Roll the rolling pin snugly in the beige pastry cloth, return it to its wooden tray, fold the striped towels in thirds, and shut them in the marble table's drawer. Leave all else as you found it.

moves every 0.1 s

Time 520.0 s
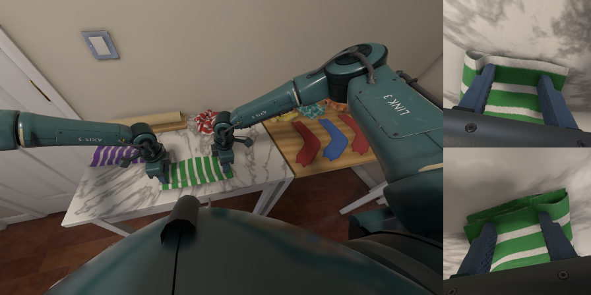C549 R502628338500600500521500402050e563531326 L444628325500600500481500598050e394533287 E489549

R501499483 L500501483
R500493489 L499501488
R499487496 L497501494
R498483499 L495501497
R498483500 L493501498
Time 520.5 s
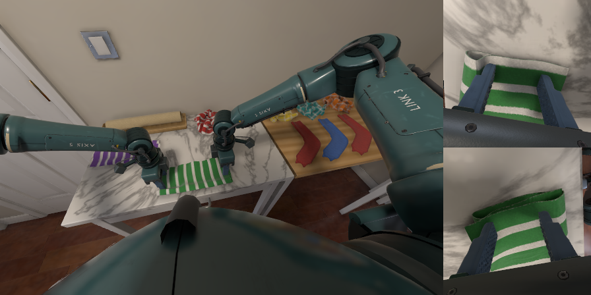C549 R502622334500600500520500402050e564528325 L443628321500600500481500598050e392532285 E489549

R498483505501495500500 L486501497e490504491
R499484509503491500500 L479501496e482509484
R500485511504489499500 L475501495
R500485512504488499500 L473501495
R500486512504488500500 L474501495
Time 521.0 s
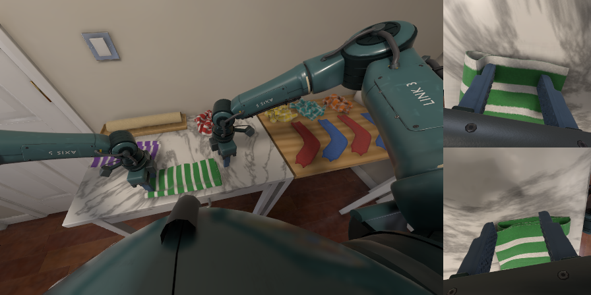C549 R502615339501600506537505407050e565524324 L432629318500600500481500598050e384535278 E489549

R500485512504488500500 L474501495
R499485511504488500500 L474501495e485504480
R499485512504488500500e503492497 L474501495e485508479
R500485512504488500500e502490497 L474501495500500501500
R499485512504488500500 L473501495
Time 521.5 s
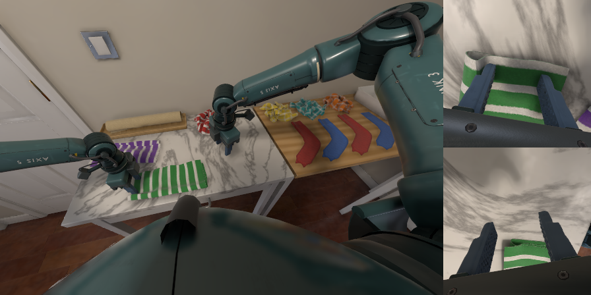C549 R501606345498599513557512418050e568518323 L418628316500600500481500598050e376536267 E489549

R500487511504489500500 L474501495
R499485512504488500497 L474501495
R498487513503487499497 L474501495
R497489515503486497500 L473501495
R497491515503485497500 L473501495
